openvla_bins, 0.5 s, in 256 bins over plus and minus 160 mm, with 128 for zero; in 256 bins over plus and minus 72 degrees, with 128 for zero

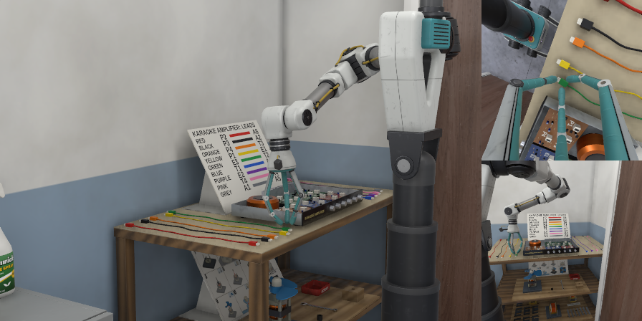R 132 172 2049, 9 99 7, -77 2 64, 23, tips 0 -18 200, 15 9 199, -15 9 200. Base. Camera 1345, 0 -99 -15

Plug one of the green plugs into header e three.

128 140 132 128 127 128 34 128 128 128 128 128 128 128 128 128 128 128 128
